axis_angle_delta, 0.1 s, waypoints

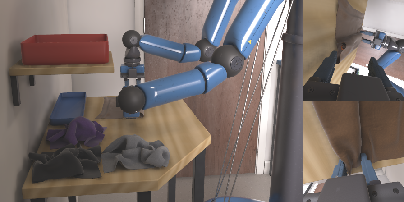R 514 -150 15, 0 0 -100, 100 -8 0, 34. L 545 144 61, -7 -95 -31, -2 -31 95, 72. Base. Camera 638 1354 402, -13 -96 -27, -99 13 0

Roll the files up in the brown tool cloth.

right position: -0.1 0.0 0.0; rotation: -0.11 -0.98 0.16 0.5; gripper: 2.7
left position: 0.0 -0.1 0.0; rotation: 0.58 -0.78 -0.23 0.1
base: -0.1 0.0 0.0
